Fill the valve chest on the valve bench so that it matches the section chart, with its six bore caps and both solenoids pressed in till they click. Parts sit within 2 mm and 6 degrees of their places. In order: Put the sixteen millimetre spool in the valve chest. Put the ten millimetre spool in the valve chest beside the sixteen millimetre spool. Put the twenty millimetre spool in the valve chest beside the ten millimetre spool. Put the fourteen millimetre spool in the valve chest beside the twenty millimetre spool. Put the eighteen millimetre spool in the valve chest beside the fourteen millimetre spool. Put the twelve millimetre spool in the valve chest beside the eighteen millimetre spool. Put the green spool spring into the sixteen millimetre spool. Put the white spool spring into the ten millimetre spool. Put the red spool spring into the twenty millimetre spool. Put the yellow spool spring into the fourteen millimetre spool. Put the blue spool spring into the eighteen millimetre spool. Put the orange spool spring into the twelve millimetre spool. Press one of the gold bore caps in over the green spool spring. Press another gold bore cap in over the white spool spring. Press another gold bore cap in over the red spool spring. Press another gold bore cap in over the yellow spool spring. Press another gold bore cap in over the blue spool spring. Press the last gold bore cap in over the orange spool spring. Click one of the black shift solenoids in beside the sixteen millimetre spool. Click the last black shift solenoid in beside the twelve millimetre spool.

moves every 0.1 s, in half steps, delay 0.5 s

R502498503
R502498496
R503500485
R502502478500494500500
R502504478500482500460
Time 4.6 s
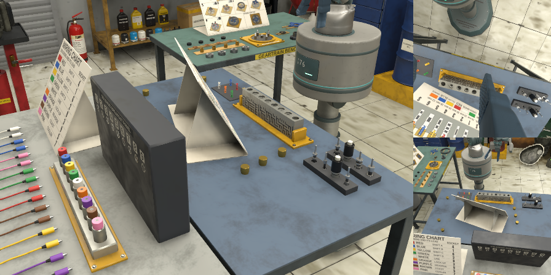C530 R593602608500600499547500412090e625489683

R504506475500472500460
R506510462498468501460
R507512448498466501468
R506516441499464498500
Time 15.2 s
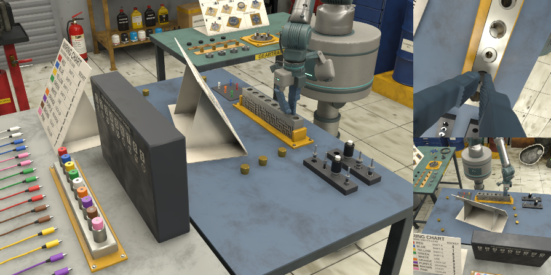C530 R566661566500600501588499548015e595529625

R506496506
R505492504
R504484502
R503472501
R501462490
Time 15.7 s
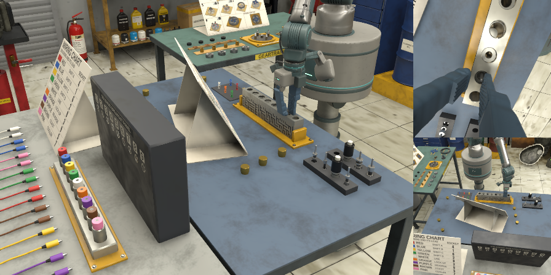C530 R566661566500600501588499548020e595529626

R504460470
R508470445
R511486422498500501500
R510496421
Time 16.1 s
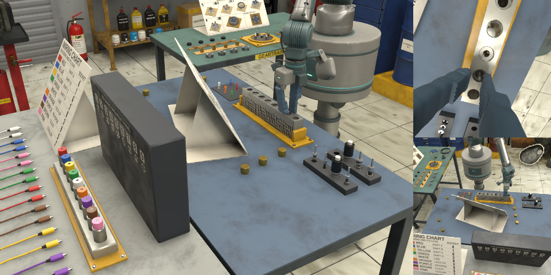C530 R567660566500600501588499548020e596528626

R509500442
R503498469
R501496490
hold
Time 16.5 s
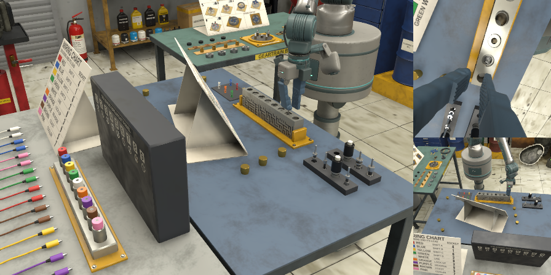C530 R568653558500600501588499548020e598528626

hold
R501496502 B500504500
B500516500
B499532500
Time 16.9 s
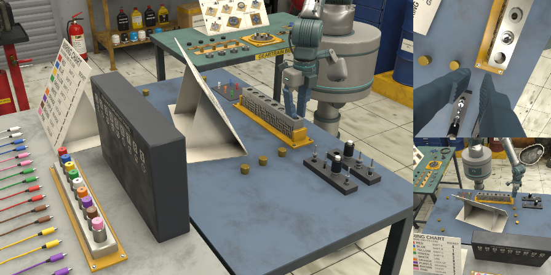C530 R570653546500600501588500548020e599535620

B499545500
B499550500
B499549500
B499540500
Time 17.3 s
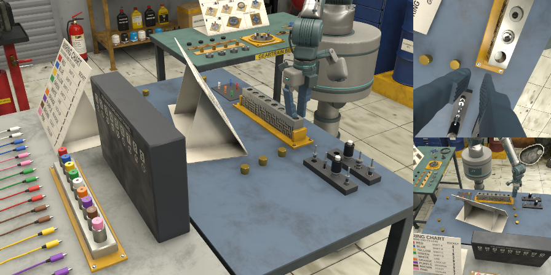C530 R570653546500600500588500548020e599535619

B499526500
hold
hold
hold
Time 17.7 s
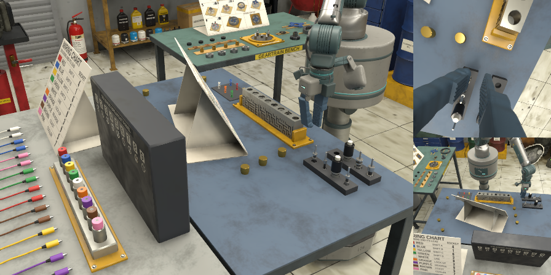C530 R580653529500600501588500548020e608535604

hold
hold
hold
hold
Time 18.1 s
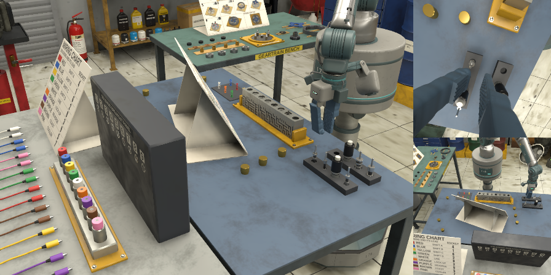C530 R584653521500600500588500548020e613534595

R502500492
R504506475
R506514453
R506520441
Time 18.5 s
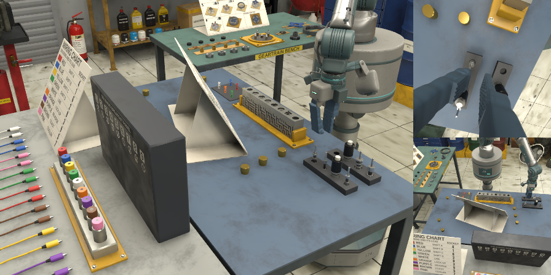C530 R584653521500600500588500548020e613535595

R506522453
R504518475497502499500
R502508492
hold
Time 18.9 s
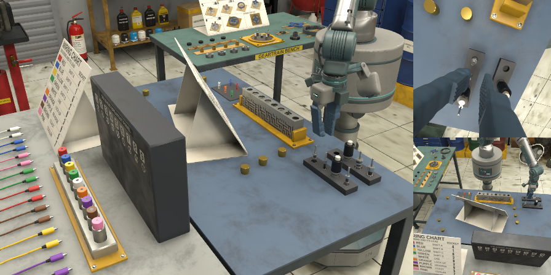C530 R585654518500600501588500548020e614537593

hold
R501510502
R498522501
R499536503
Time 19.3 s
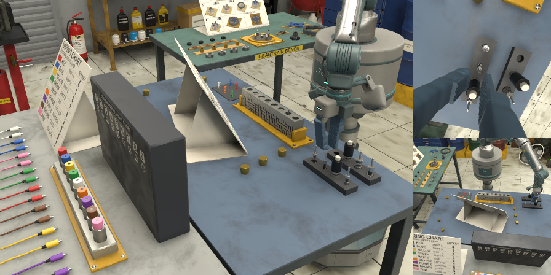C530 R585659509500600500588500547020e614548587

R499540503
R500532504
R499514503
R498504501
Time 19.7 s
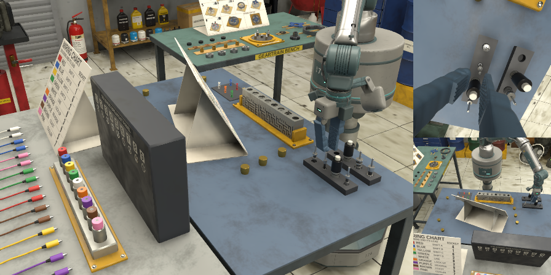C530 R585661508500600500588500547020e613548587

R498502501
hold
hold
R502496503501500502480
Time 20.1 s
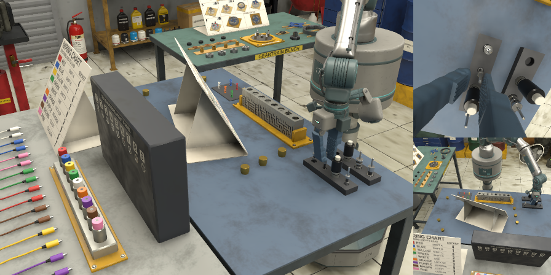C530 R585668508500600500588500547020e613554585

hold
hold
hold
hold
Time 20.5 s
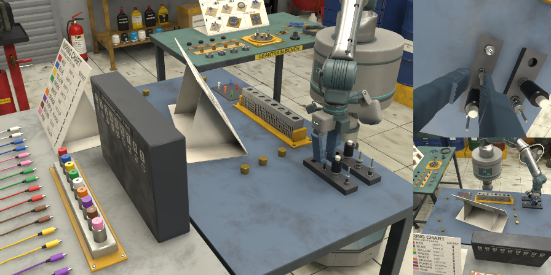C530 R584669508500600500588500547020e612555585

hold
hold
hold
hold
R502486503
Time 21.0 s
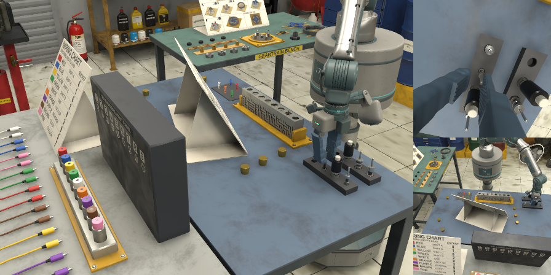C530 R585669508500600500588500547020e613555584

R502476503
R501470502
R499472503
R499480503
hold
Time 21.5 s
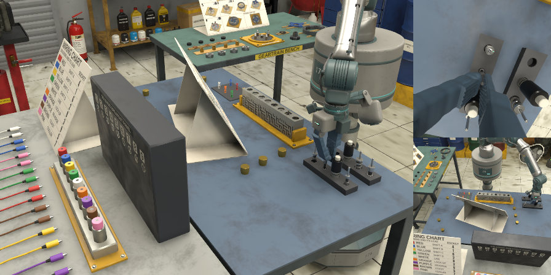C530 R585669508500600500588500547003e613555584

hold
hold
R500482504
R499464510
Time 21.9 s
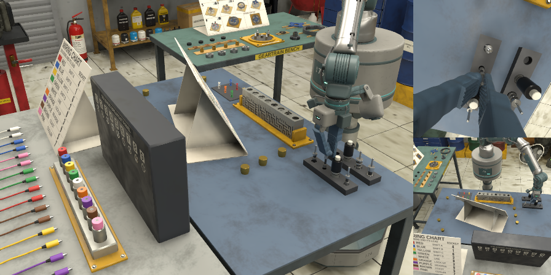C530 R585664508499600500588500547003e613552585

R494440526
R487426546
R478426570
R472440588502500499500
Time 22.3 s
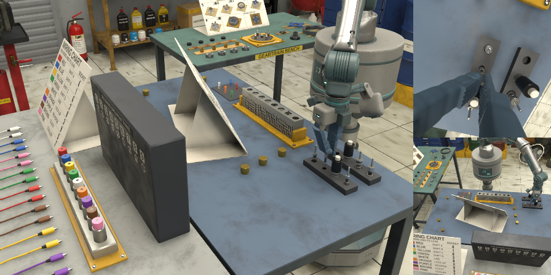C530 R584664508500600500588500547003e613552586

R467458599
R465472605
R466482607502500499500
R467486608
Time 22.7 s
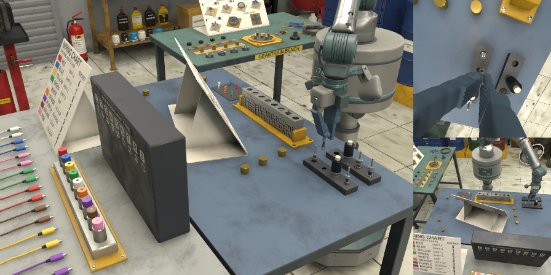C530 R582651514499600499588501547003e613541591

R466488609502500499500
R465488608
R468488601
R472494592
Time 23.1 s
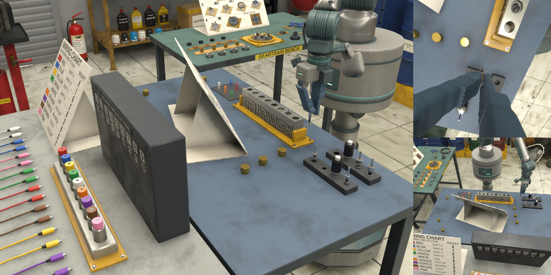C530 R575644535500600500588501547003e611526603

R475510581
R478524570
R485530546
R495528524
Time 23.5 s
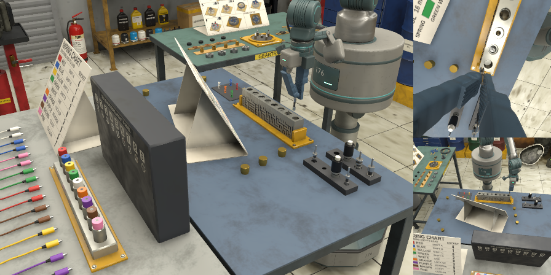C530 R567642557500600500588500548003e607516616

R500516509
hold
hold
hold
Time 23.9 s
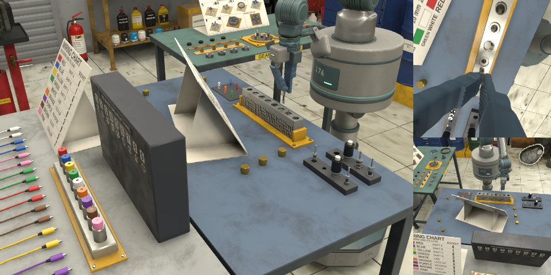C530 R563644572500600500588500548003e604512623

R501508502
R501518502
R501522502
R502522503
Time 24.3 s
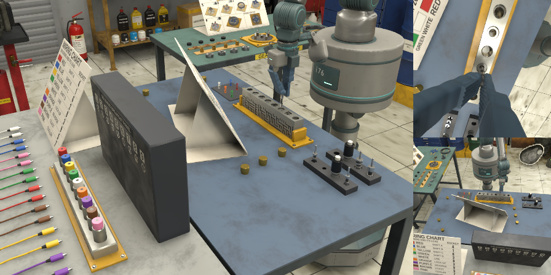C530 R562648574500600501588500547003e602513623

R502530503
R502540503
R501536502
R499522503
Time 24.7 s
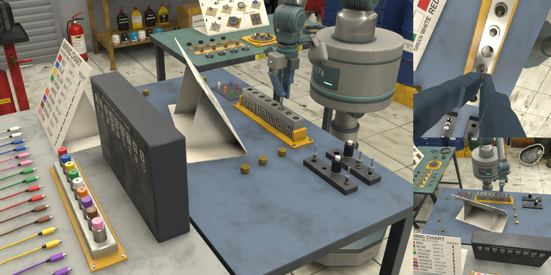C530 R562651574500600501588500547003e601514622

R500508504
R502500503
hold
hold
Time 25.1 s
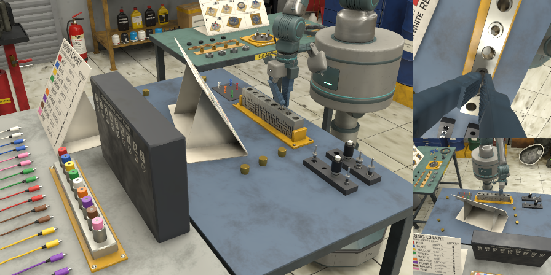C530 R562659574500600501588499548003e599518619

R501498502502500499514
hold
hold
hold
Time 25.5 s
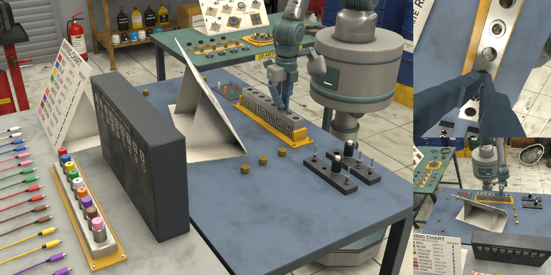C530 R562661574500600500588500548003e598520617

R500496504
hold
hold
R505498504
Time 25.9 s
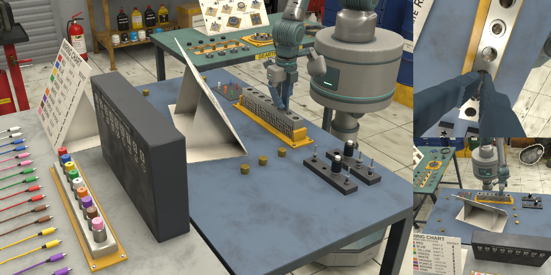C530 R562661574501600501588499547013e598520617

R507498505
R505494504
R502490503
R502480503
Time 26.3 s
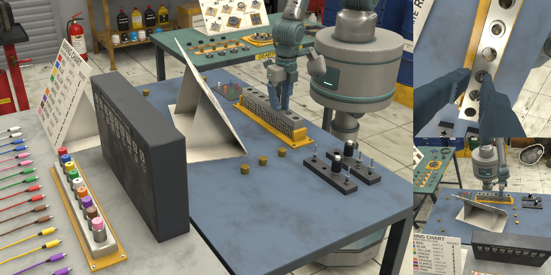C530 R562661574501600501588499547020e598520617

R503472501
R508474493
R513482483
R528490464
